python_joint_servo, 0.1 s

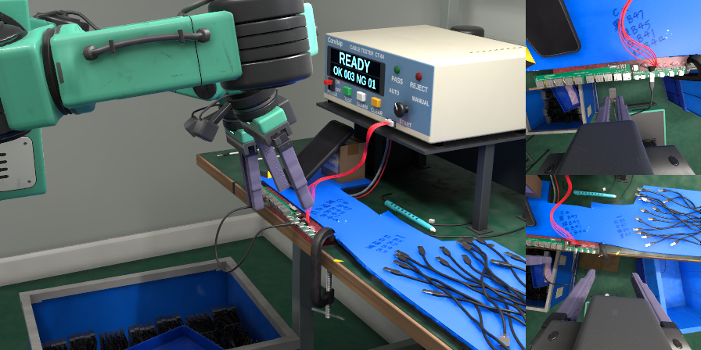R joints 99 23 -102 92 -104 74 -107, 484 -1 104, 39 0 -92, -1 -100 -1, 67. L joints 69 50 -83 103 68 -79 53, 512 192 18, 14 -1 -99, -3 -100 0, 11. Torso joints 685. Camera -1 -948 497, 40 86 -33, 91 -42 -1
right.servo_j([1.727, 0.400, -1.772, 1.602, -1.817, 1.284, -1.874])
right.gripper.move(0.067)
left.servo_j([1.198, 0.868, -1.454, 1.801, 1.185, -1.370, 0.917])
left.gripper.move(0.011)
torso.move(0.685)

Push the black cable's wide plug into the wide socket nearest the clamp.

right.servo_j([1.749, 0.517, -1.772, 1.701, -1.794, 1.295, -1.912])
right.gripper.move(0.074)
left.servo_j([1.194, 0.836, -1.457, 1.795, 1.172, -1.375, 0.942])
left.gripper.move(0.000)
